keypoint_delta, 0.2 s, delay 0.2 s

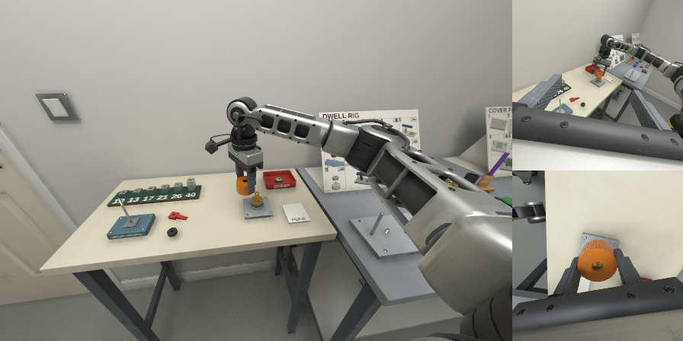R -31 294 417, 0 100 0, -55 0 83, 52. L -413 47 140, 74 19 65, 66 1 -75, 110. Base. Head -27 31. Camera 402, 0 51 86, 100 0 0

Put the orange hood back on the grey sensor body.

R531505512506499518495499482 L500500500 B500500500 E500500
